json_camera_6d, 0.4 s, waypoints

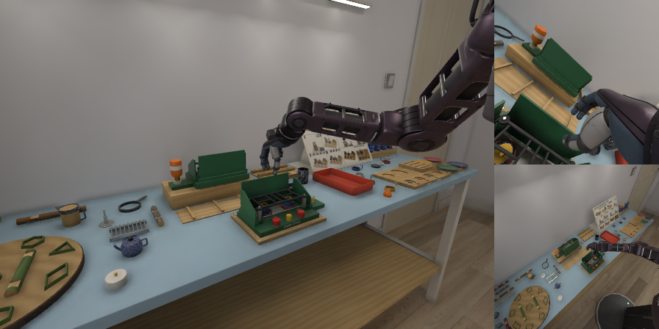R 70 12 714, -2 93 36, -45 -33 83, 34, tips 12 16 104, 20 63 106, 5 63 105, -8 34 55, -18 33 50. Base. Camera 355, -1 -96 -29
{"arm": {"position": [0.070, 0.012, 0.714], "rotation": [-0.893, 0.143, -0.428, -0.450, -0.327, 0.831], "gripper": 0.034, "thumb": [0.012, 0.016, 0.104], "index": [0.020, 0.063, 0.106], "middle": [0.005, 0.063, 0.105], "ring": [-0.008, 0.034, 0.055], "little": [-0.018, 0.033, 0.050]}, "base": [0.000, 0.000, 0.000]}

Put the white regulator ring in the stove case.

{"arm": {"position": [0.148, -0.010, 0.800], "rotation": [-0.999, 0.022, -0.029, -0.034, -0.340, 0.940], "gripper": 0.038, "thumb": [0.012, 0.014, 0.104], "index": [0.020, 0.065, 0.106], "middle": [0.005, 0.065, 0.105], "ring": [-0.008, 0.034, 0.055], "little": [-0.017, 0.032, 0.050]}, "base": [0.000, 0.000, 0.000]}
